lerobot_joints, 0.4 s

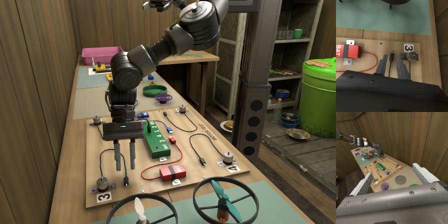R joints 21 47 -5 133 -60 11 -113, 424 -163 441, 25 94 -25, 97 -24 7, 110. L joints 29 52 -43 51 -54 -55 -15, 406 705 46, -12 56 -82, 98 20 0, 27. Torso joints 929. Base. Camera 251 1223 449, 6 -91 -41, -100 -7 0
{"right_j1.pos": 20.8, "right_j2.pos": 47.5, "right_j3.pos": -5.5, "right_j4.pos": 132.9, "right_j5.pos": -60.2, "right_j6.pos": 11.3, "right_j7.pos": -113.3, "right_grip.pos": 100, "left_j1.pos": 29.4, "left_j2.pos": 51.6, "left_j3.pos": -42.6, "left_j4.pos": 50.8, "left_j5.pos": -54.5, "left_j6.pos": -54.9, "left_j7.pos": -14.8, "left_grip.pos": 24, "t1.pos": 929.4, "forward.pos": 0.0, "left.pos": 0.0, "turn_left.pos": 0.0}

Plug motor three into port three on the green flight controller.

{"right_j1.pos": 20.9, "right_j2.pos": 47.4, "right_j3.pos": -5.5, "right_j4.pos": 132.8, "right_j5.pos": -60.2, "right_j6.pos": 11.3, "right_j7.pos": -113.4, "right_grip.pos": 100, "left_j1.pos": 30.2, "left_j2.pos": 50.2, "left_j3.pos": -43.8, "left_j4.pos": 47.2, "left_j5.pos": -51.5, "left_j6.pos": -54.3, "left_j7.pos": -16.9, "left_grip.pos": 24, "t1.pos": 929.4, "forward.pos": 0.0, "left.pos": 0.0, "turn_left.pos": 0.0}
